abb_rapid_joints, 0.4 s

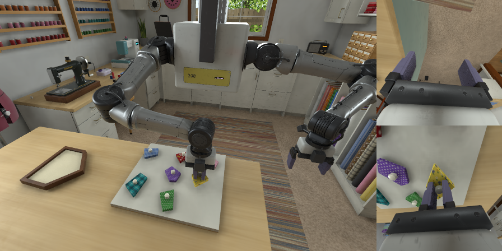R joints 72 11 -94 98 -109 85 -98, 434 49 918, 0 0 -100, -11 99 0, 16. L joints 6 85 -29 130 71 -76 43, 320 412 938, 0 0 -100, 0 100 0, 94. Torso joints 466. Base. Camera 873 116 1398, -82 -20 -54, -25 97 1
T_ROB_R: MoveAbsJ [72.2,10.8,-94.1,97.8,-108.5,85.2,-98.0], vmax, fine, tool0;
T_ROB_R: g_MoveTo 15.6;
T_ROB_L: MoveAbsJ [6.4,85.0,-29.3,129.6,71.2,-75.9,43.5], vmax, fine, tool0;
T_ROB_L: g_MoveTo 94.0;
Set_torso [466.3];
Set_base [0.0,0.0,0.0];

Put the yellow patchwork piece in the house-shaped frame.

T_ROB_R: MoveAbsJ [72.3,25.5,-91.4,109.9,-108.2,87.0,-81.0], vmax, fine, tool0;
T_ROB_R: g_MoveTo 9.5;
T_ROB_L: MoveAbsJ [6.4,85.0,-29.3,129.6,71.1,-75.9,43.5], vmax, fine, tool0;
